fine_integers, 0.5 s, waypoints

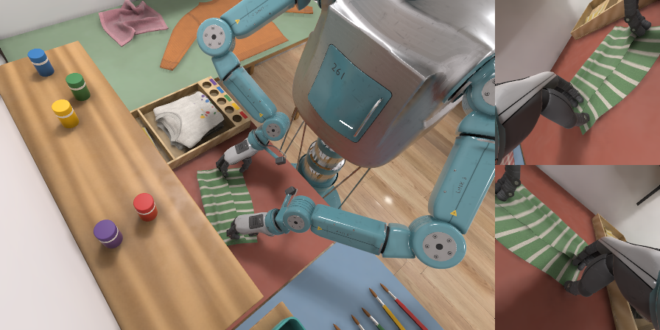R 374 -108 15, 3 -1 -100, 91 -42 3, 37, tips 15 21 124, 21 73 125, 4 72 125. L 472 77 16, 3 -3 -100, -81 59 -4, 25, tips 15 -27 124, 21 -67 125, 4 -67 125. Base. Camera 715 248 866, -39 -35 -85, -79 61 11
37365,-10769,1548,26270,16831,340,3650,1482,2107,12380,2114,7273,12540,410,7243,12502,47192,7655,1620,-14161,27854,-574,2484,1497,-2698,12446,2129,-6671,12546,409,-6694,12484,0,0,0

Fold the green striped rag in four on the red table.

37363,-10770,1148,26275,16829,321,3728,1596,2051,12511,2115,7255,12541,406,7251,12498,47258,7645,1221,-14162,27853,-558,3836,1569,-1636,12454,2129,-7471,12546,409,-7494,12534,2,-1,0
